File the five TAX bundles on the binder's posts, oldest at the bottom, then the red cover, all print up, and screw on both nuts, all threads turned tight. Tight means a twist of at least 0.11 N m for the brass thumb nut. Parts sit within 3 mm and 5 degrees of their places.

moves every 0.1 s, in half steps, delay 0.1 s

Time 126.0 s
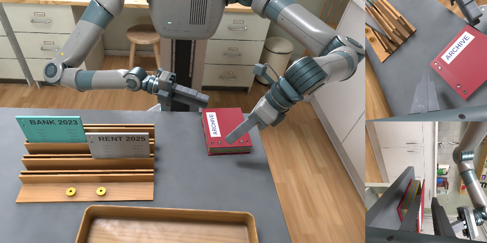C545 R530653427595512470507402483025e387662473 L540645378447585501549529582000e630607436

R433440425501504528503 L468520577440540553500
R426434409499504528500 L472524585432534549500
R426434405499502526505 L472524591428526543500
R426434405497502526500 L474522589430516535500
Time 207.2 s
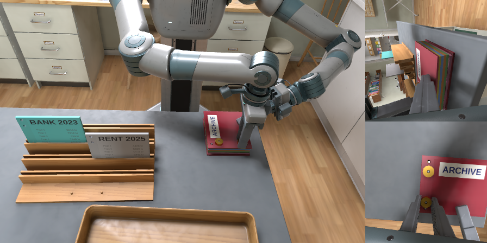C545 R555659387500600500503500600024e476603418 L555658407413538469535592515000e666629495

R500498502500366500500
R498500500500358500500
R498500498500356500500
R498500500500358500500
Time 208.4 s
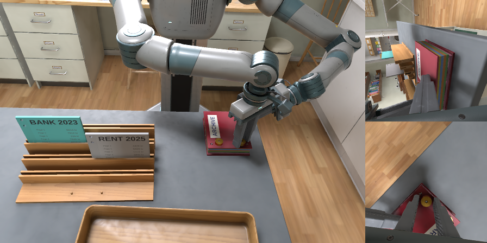C545 R555659388500600500428500430034e475597417 L555658407413538469535592515000e666629495

R498500500500358500500
R498500498500356500500 L498530504
R498500500500356500500
R498500500500356500500
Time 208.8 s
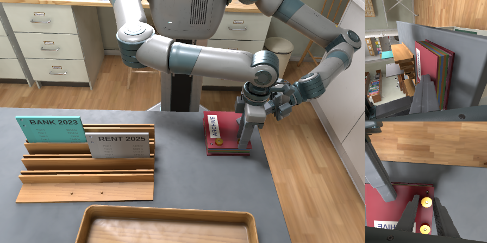C545 R555659388500600500506500400034e475596417 L555658407413538469535592514000e666629495

R498500500500358500500
R498500500500358500500 L498532504
R500500500500358502500
R500500500500356502500
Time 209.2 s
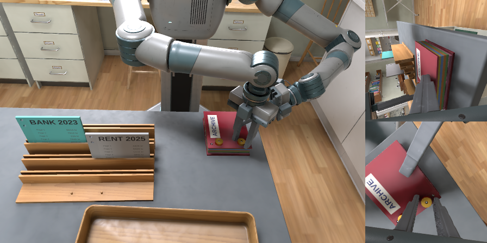C545 R555659388500600500579500439034e475594417 L555658407413538469535593514000e666629495

R500500500500356500500 L498534504
R498498500500356500500
R498498500500358500500
R498498500500366500481 L498536504
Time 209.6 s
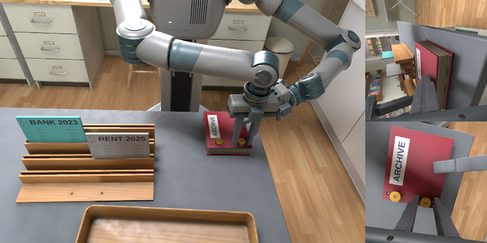C545 R555659388500600500598500520034e475593417 L555658407413537469535593514000e665629495

R498500500500404500500
hold
hold
R500500500500504500500
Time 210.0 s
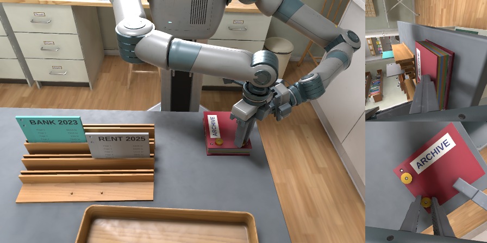C545 R555659388500600500568500574023e474592416 L555658407413537469535593514000e665629495

R500500500500548500500
R500500500500594500500e504512502
R500500500500628500500
R500500500500640500500
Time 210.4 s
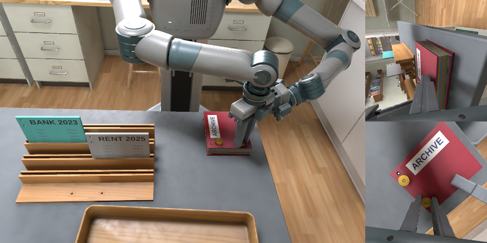C545 R555659388500600500582500557023e475593417 L555658407413537469534593514000e665629495

R500500500500642500500
R500500500500642500500
R500500500500642498500
R498500500500644498500
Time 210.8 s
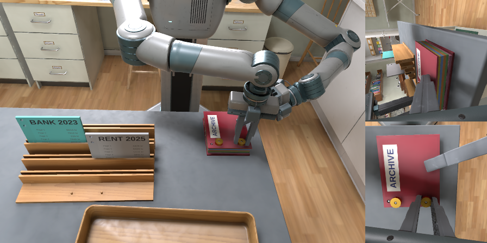C545 R555659388500600500597500477023e475594417 L555658407413537469534593514000e665629495

R498500500500644498500
R498500500500644498500
R498500502500642500500
R498500502500642500500
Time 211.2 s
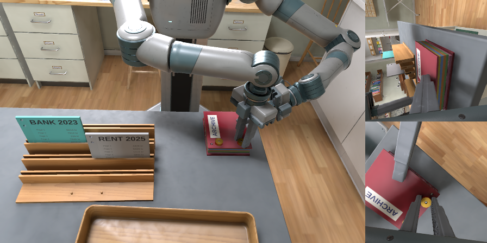C545 R555659388500600499546499411023e475595417 L555658407413537469534593514000e665629495

R496500502502644500500
R496500502502644498500
R496500504502644498500
R498500504500642500500
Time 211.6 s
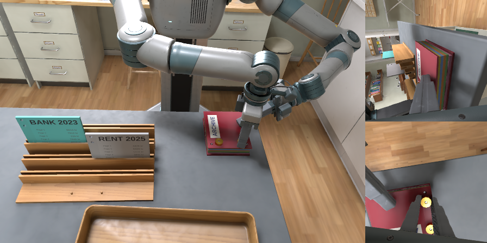C545 R555659387500600500463500407023e475596417 L555658407413537469534593514000e665629495

R498500502500642500490e504516502
R498500502502642500500
R500500504502644500500
R500500504502644500500
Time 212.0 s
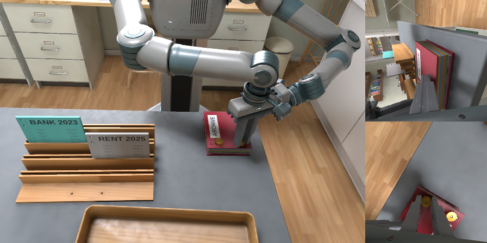C545 R555659387500600499406500467022e475598417 L555658407413537469534593514000e665629495

R500500504502644498500
R500500504500642498500
R500500504500642498500
R500500502502642498500
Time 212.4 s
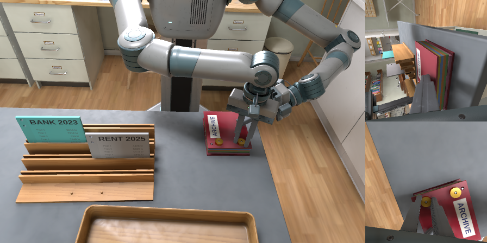C545 R555659387500600499414500551022e475600417 L555658407413537469534593514000e665629495

R500500502502644498500
R500500502502636498500
R500500502500596500500
hold
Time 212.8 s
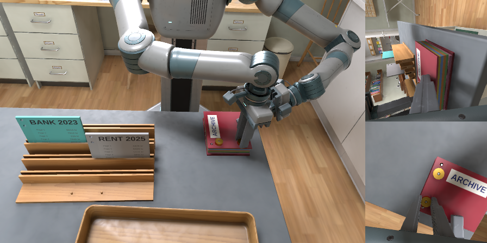C545 R555659387500600499481501598022e476601418 L555658407413537469534593514000e665629495

R500500502500516498500
hold
hold
hold
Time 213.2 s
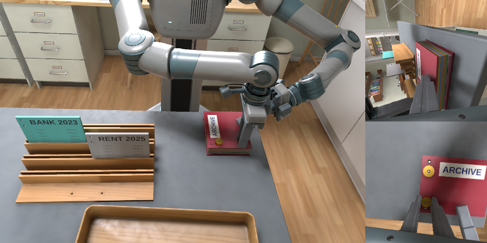C545 R555659387500600499503501600022e476602418 L555658407413537469534593514000e665629495

R500500502502454500512e504504502
R500500502502410500500
R500500502500376500500
R498500500500368500500
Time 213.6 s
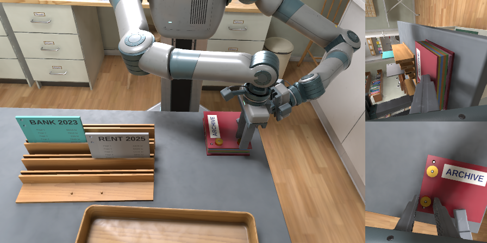C545 R555659388500600500481500598034e476602418 L555658407413537469534593514000e665629495

R498498500500366500500
R498498498500364500500
R498500498500364500500
R498500498500366500500
